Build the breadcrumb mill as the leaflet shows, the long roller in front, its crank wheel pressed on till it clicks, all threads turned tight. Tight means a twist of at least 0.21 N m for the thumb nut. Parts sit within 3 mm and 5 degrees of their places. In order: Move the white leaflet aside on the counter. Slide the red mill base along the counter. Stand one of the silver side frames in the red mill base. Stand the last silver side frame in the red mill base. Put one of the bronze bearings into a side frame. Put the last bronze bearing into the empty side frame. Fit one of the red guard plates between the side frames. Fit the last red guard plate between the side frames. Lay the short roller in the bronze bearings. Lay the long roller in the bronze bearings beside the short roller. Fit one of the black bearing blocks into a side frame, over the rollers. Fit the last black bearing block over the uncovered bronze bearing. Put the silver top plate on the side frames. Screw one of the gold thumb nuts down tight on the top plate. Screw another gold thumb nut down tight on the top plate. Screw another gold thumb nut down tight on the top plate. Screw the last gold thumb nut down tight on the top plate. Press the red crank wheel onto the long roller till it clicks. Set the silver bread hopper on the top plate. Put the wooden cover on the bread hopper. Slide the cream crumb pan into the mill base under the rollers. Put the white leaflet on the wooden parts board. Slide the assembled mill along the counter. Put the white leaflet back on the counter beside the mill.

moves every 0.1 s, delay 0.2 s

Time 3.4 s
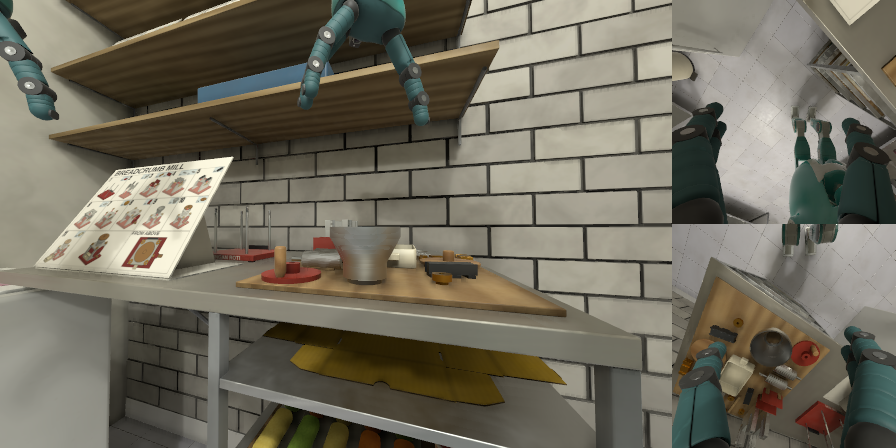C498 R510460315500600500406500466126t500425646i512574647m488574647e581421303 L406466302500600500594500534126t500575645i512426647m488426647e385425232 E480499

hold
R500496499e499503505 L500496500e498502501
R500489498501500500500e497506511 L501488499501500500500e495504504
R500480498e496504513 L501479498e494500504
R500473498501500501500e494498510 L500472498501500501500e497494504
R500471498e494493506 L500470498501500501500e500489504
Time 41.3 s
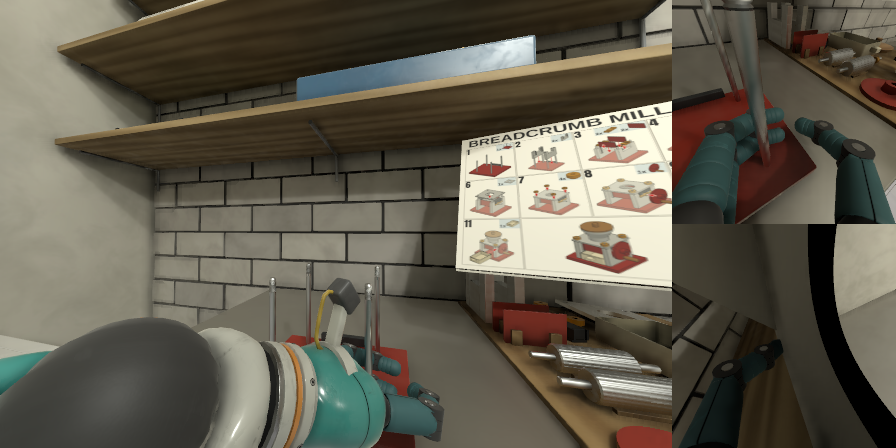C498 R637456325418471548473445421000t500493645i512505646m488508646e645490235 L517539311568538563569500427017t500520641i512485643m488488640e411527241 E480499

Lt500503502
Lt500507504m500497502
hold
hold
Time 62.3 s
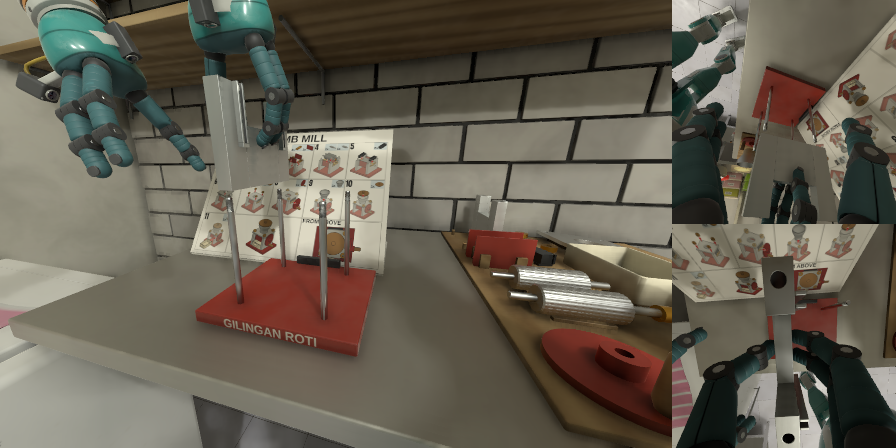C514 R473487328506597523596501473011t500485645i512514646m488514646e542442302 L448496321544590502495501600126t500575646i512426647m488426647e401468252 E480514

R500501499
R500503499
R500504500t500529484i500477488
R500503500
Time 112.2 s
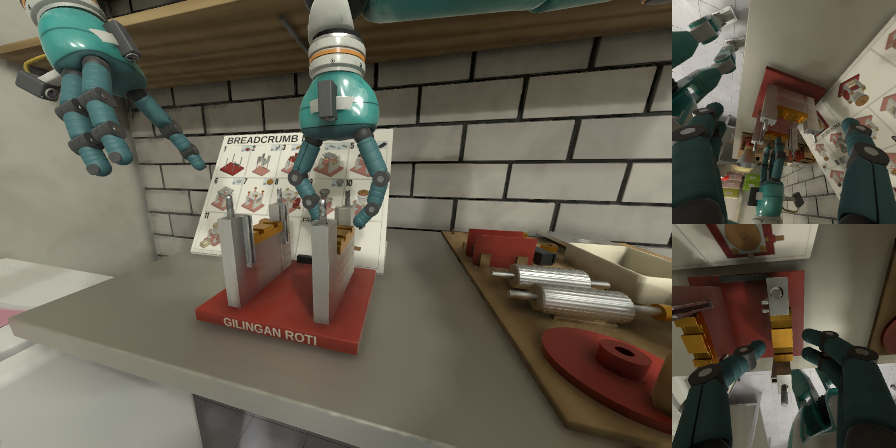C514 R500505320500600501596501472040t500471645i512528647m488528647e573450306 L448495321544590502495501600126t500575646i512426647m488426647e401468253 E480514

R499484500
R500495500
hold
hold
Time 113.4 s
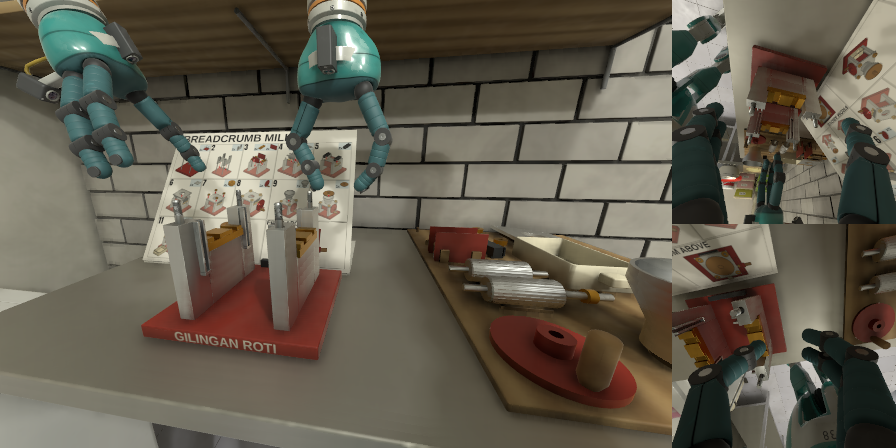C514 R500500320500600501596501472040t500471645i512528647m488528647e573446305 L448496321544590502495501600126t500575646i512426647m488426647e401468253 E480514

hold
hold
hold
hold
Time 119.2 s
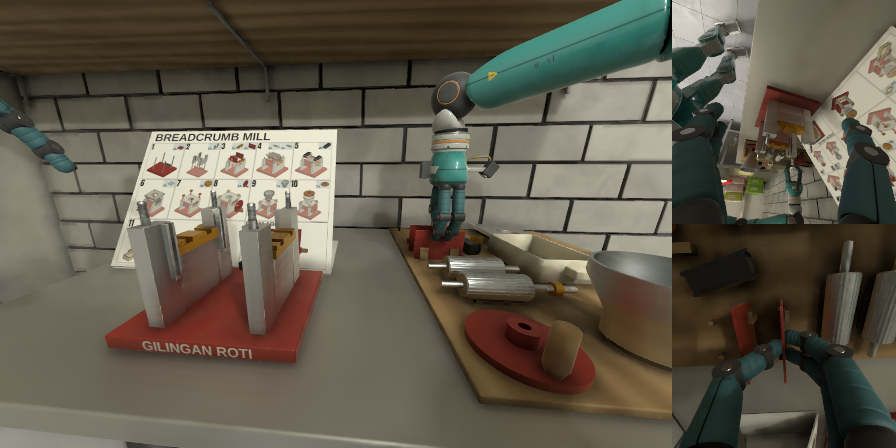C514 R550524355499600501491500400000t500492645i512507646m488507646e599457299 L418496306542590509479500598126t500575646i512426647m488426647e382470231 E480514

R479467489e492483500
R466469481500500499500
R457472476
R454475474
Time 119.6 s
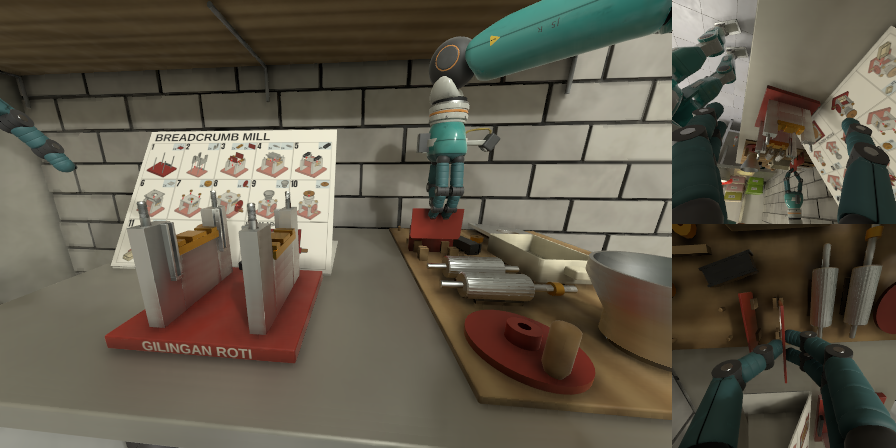C514 R543513351499600501491501400000t500492645i512507647m488507647e596451299 L418496306542590509479500598126t500575646i512426647m488426647e381470231 E480514

R453477473501500500500
R452479473
R452482473
R451484472
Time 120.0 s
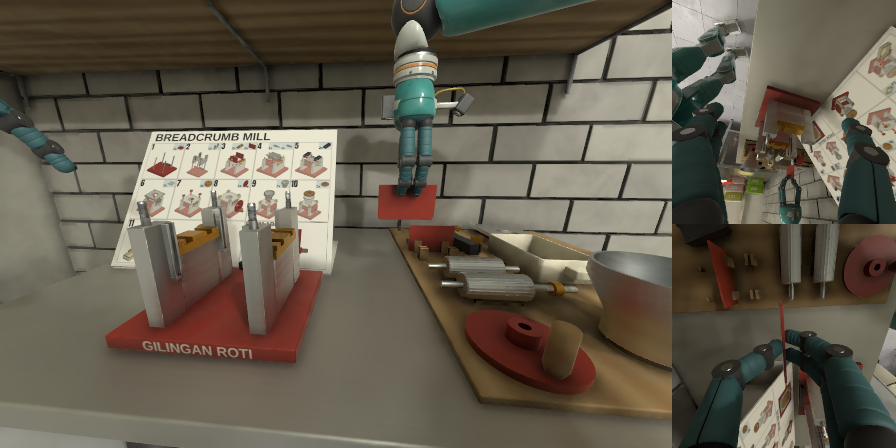C514 R523502340500600502491501400000t500492645i512507647m488507647e586446302 L418496306542590509479500598126t500575646i512426647m488426647e382470231 E480514

R450486472e463488503
R449489472500501500500e460488502
R450492472e459491501
R450497470e457495500
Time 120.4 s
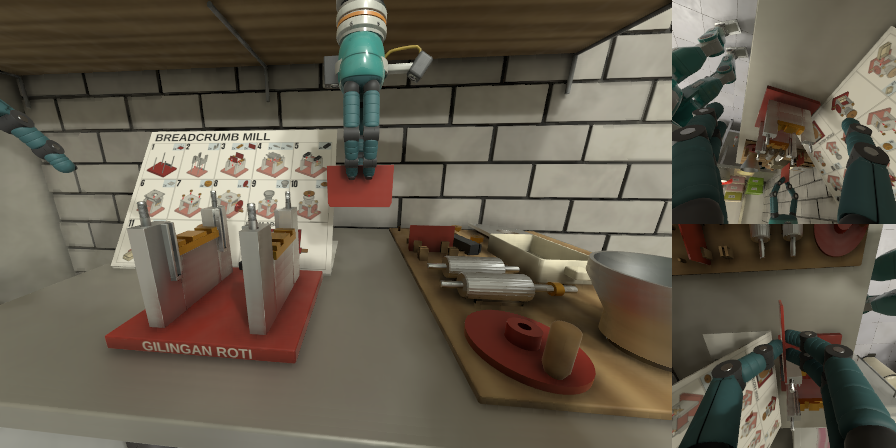C514 R499495326499600501491501400000t500492645i512507647m488507647e570441303 L418496306542591509479500598126t500575646i512426647m488426647e382470231 E480514

R450496472
R452498472
R457500475 L500501500
R463499480
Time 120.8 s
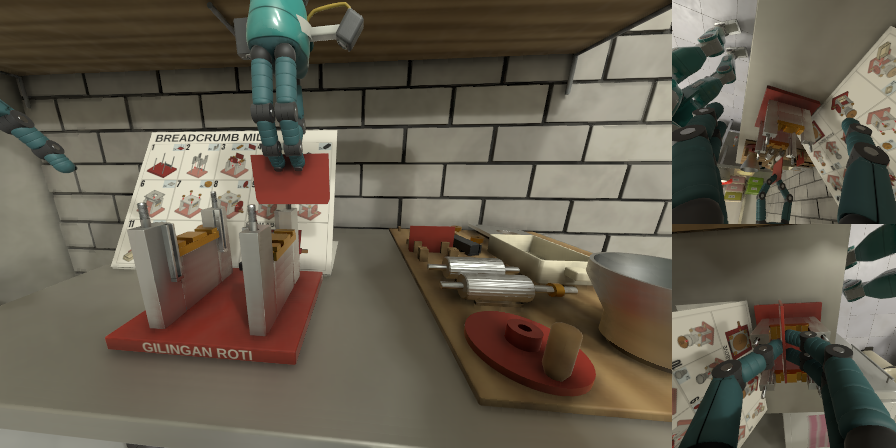C514 R478494314500600501490501400000t500492645i512507647m488507647e551440303 L418496306542590509479500598126t500575646i512426647m488426647e382470231 E480514

R472502485
R483506490
R492506495501500500500
hold
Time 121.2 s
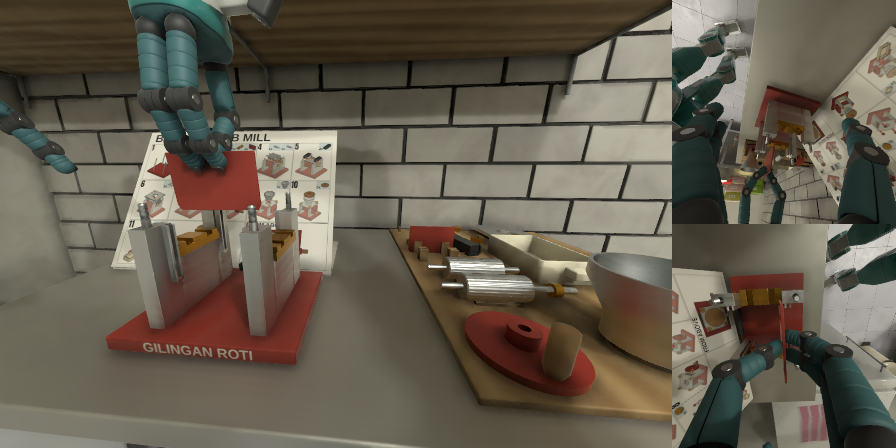C514 R465495307500600500490500400000t500492645i512507647m488507647e539440300 L418496306542590509479500598126t500575646i512426647m488426647e382470231 E480514

hold
R500500500500500501500
hold
hold
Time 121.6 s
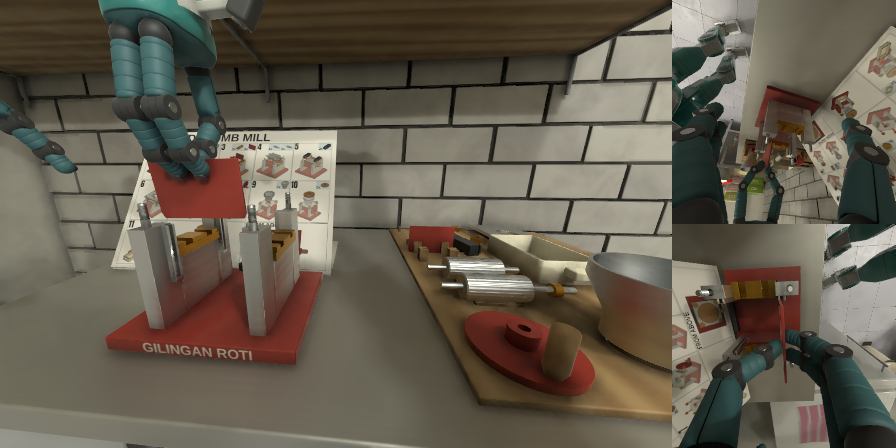C514 R464496306500600501491501400000t500492645i512507647m488507647e539440300 L418496306542590509479500598126t500575646i512426647m488426647e382470231 E480514

hold
hold
R500500500498500499500
R501500501496500498500
R501501502494499497500
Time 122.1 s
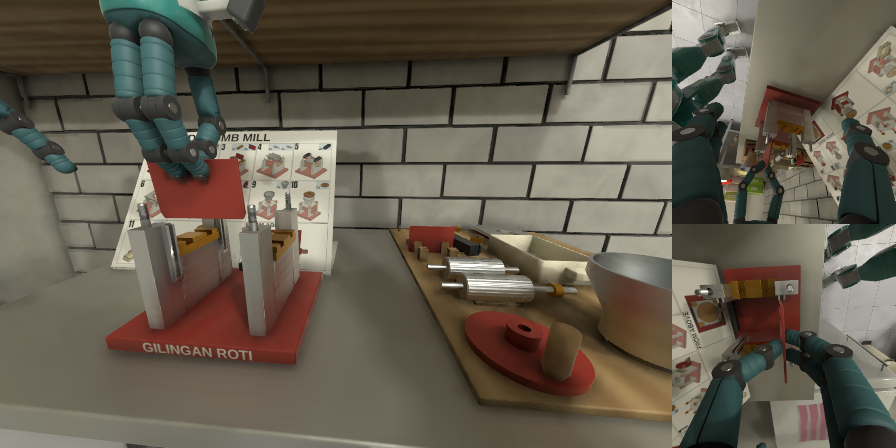C514 R465496306500600499490499400000t500492645i512507647m488507647e539441300 L418496306542590509479500598126t500575646i512426647m488426647e382470231 E480514

R501501502493499497500
R500502501495500498500
R500503500
R500504499
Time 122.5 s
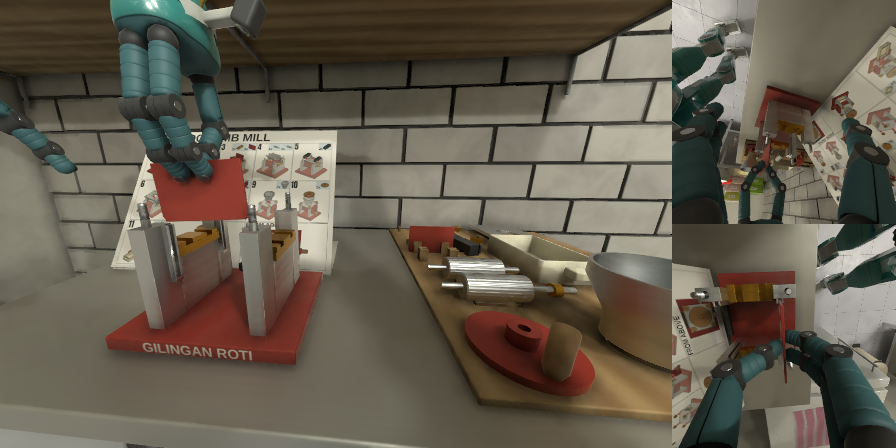C514 R465497307503600491491492401000t500492645i512507647m488507647e536443300 L418496306542590509479500598126t500575646i512426647m488426647e382470231 E480514

R500503500
R499502500
R498501500
hold
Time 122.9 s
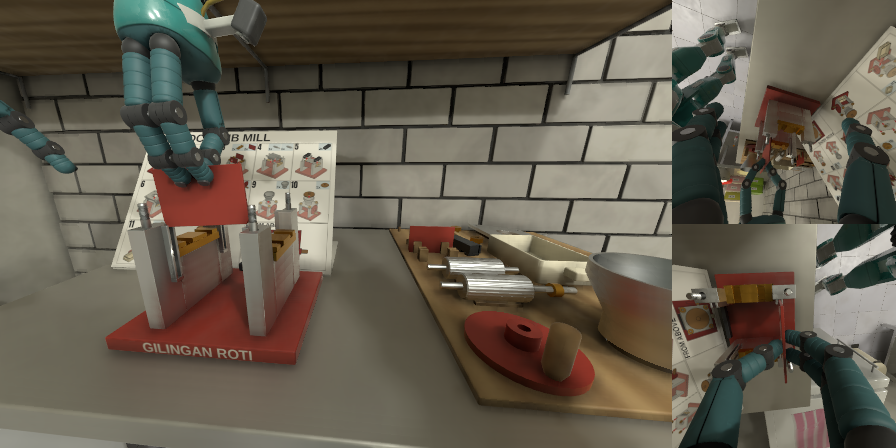C514 R465498307503600491491492401000t500492645i512507647m488507647e536443300 L418496306542590509479500598126t500575646i512426647m488426647e382470231 E480514

R500501500500500502500
R502502500500500504500
R503502500500500504500
R503503500500500503500
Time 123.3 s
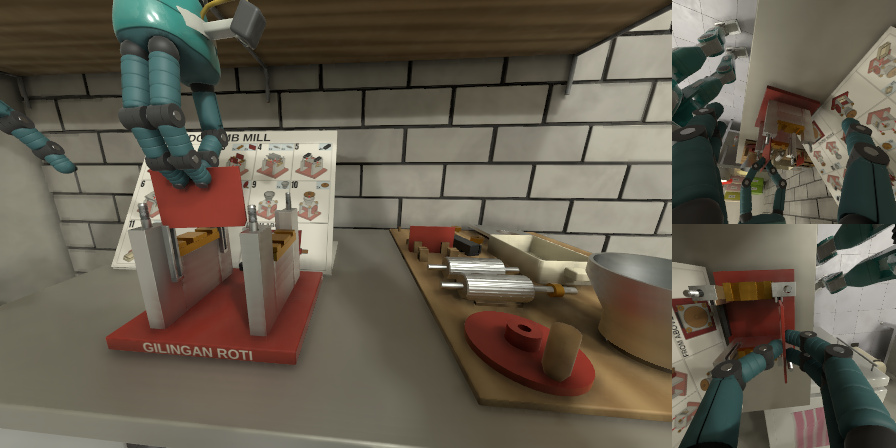C514 R465498307501600491491492401000t500492645i512507647m488507647e538444301 L418496306542590509479500598126t500575646i512426647m488426647e382470231 E480514

R502503500500500502500
R501503500
Rt500511495i500490495m500490495
hold
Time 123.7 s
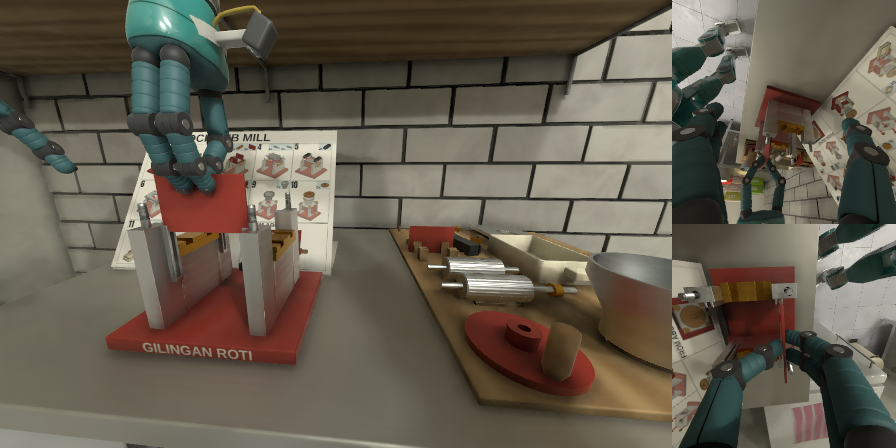C514 R465500307497600492491491401000t500492645i512507647m488507647e540444302 L418496306542590509479500598126t500575646i512426647m488426647e382470231 E480514

hold
R500509500
R500517500
R501523500
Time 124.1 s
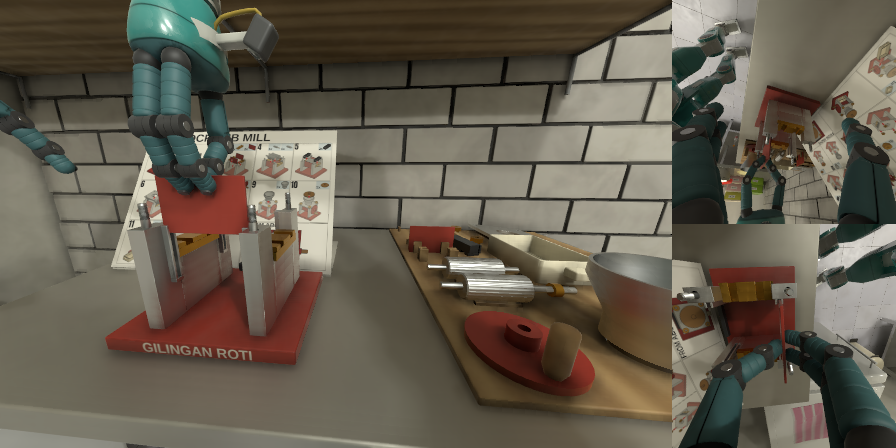C514 R465501307497600492491491401000t500492645i512507646m488506646e541445302 L418496306542590509479500598126t500575646i512426647m488426647e382470231 E480514

R500523500
R500519500
R500512500
R501508500
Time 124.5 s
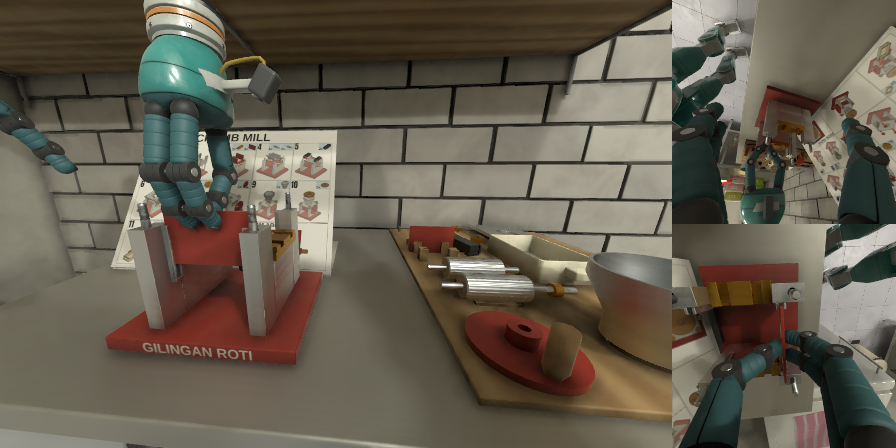C514 R465510307498600491491491401000t500492645i512507646m488506646e541450304 L418496306542590509479500598126t500575646i512426647m488426647e382470231 E480514

R500506500
R500503500
hold
hold
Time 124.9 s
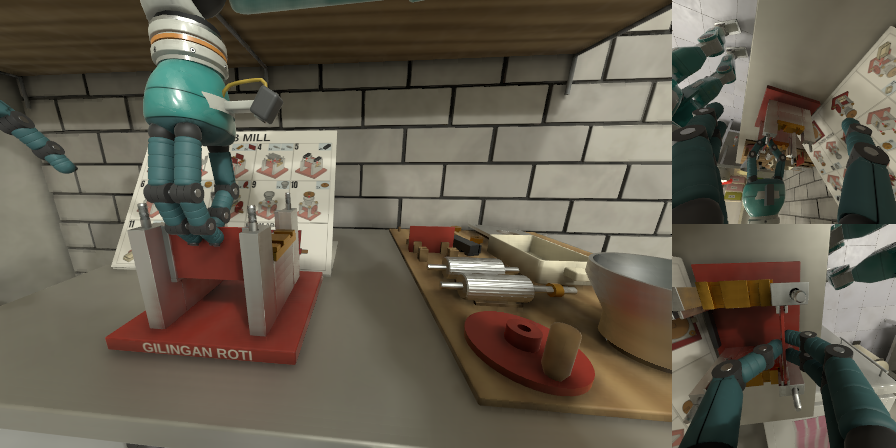C514 R466513307498600492491491401000t500492645i512507646m488506646e541451304 L418496306542590509479500598126t500575646i512426647m488426647e382470231 E480514

Rt500509496i500493497m500493497
Rt500503499i500497499m500497499
R500500500t500499500i500501500m500501500
Rt500498500i500502500m500502500
Rt500497500i500503500m500503500
Rt500496500i500504500m500504500
Rt500490500i500510500m500510500
Rt500492500
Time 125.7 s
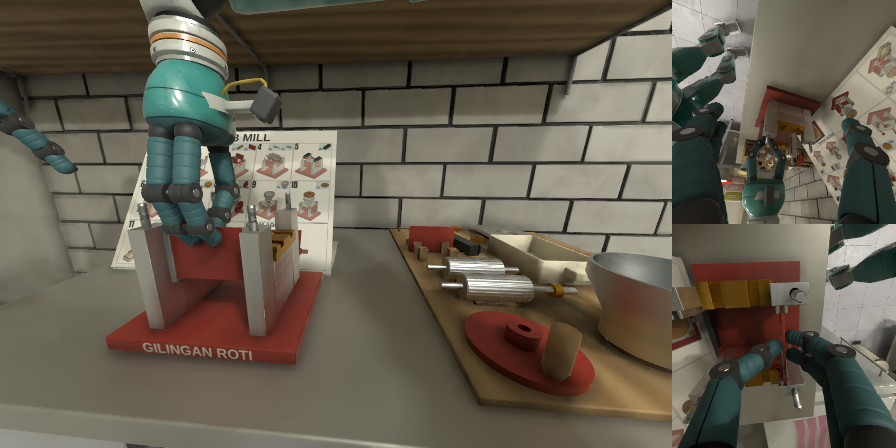C514 R466513307498600492491491401006t500487645i512511646m488511646e541451304 L418496306542590509479500598126t500575646i512426647m488426647e382470231 E480514

hold
hold
hold
hold
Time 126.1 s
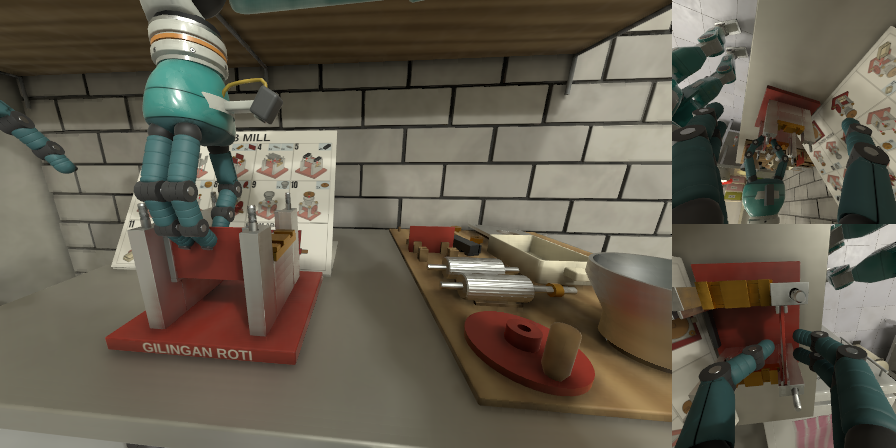C514 R466513307498600492491491401021t500480645i512519647m488519647e541451304 L418496306542590509479500598126t500575646i512426647m488426647e382470231 E480514

R500499500
R500490501
R503479503
R515473510
R528472519
R540477527501500500500
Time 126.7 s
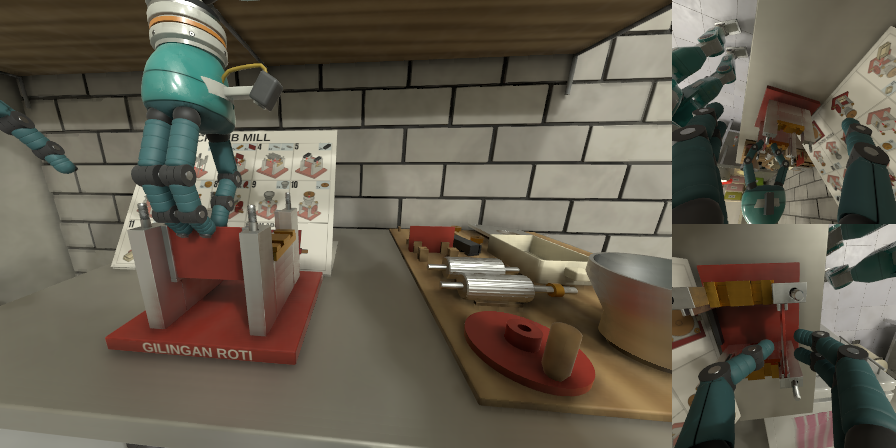C514 R467507308497600492491492401021t500480645i512519647m488519647e543447304 L418496306542590509479500598126t500575646i512426647m488426647e382470231 E480514

R547484533
R551492535
R552498536501500500500
R553503536
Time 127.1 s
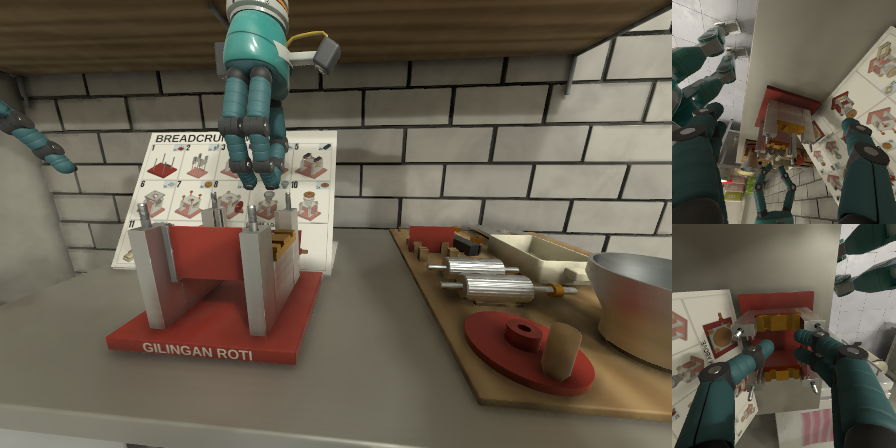C514 R487498322497600493491493401021t500480645i512519647m488519647e560445305 L418496306542590509479500598126t500575646i512426647m488426647e382470231 E480514

R552506536501500499500
R551508535502500499500e533504496
R551510535e531504495
R551512535501500500500
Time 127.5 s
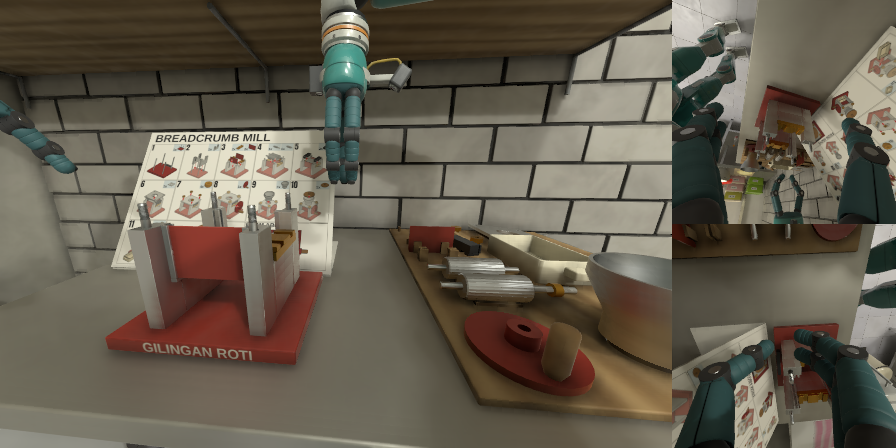C514 R507500336497600495491495401021t500480645i512519647m488519647e576447304 L418496306542590509479500598126t500575646i512426647m488426647e382470231 E480514

R551514536501500500500
R551513535
R549512533502500500500
R543511530
